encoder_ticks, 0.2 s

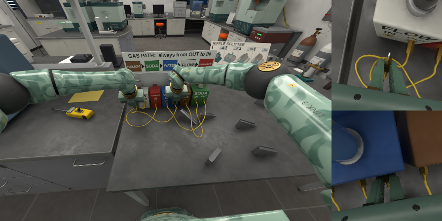R joints 100 12 -114 63 -110 72 -146, 634 -103 59, 29 -2 -96, -1 -100 2, 11. L joints 101 22 -110 81 102 -75 83, 595 118 76, 31 -1 -95, -1 -100 1, 11. Torso joints 355. Base. Camera 135 -7 494, 70 -6 -71, -8 -100 0
3185,2186,745,2760,797,2864,387,11,3198,2301,800,2966,3212,1194,2994,11,355,0,0,2048

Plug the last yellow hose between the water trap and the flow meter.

3175,2177,748,2731,788,2842,384,0,3194,2297,802,2952,3216,1194,2984,0,355,0,0,2048
